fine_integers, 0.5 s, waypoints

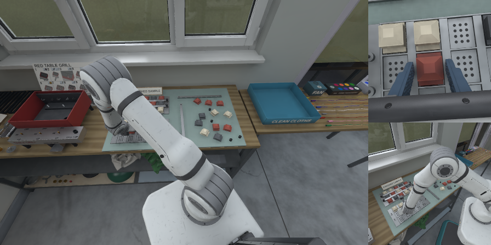R 622 166 40, 48 -23 -85, -42 -91 1, 47. Base. Head -27 52. Camera -9 116 793, 55 -28 -79, -46 -89 0
62212,16630,4019,28368,-6199,8192,4723,0,0,0,-4730,9077

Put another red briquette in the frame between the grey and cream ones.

62730,11136,7638,28750,-5070,6954,4723,-12,-2,2,-4722,9074
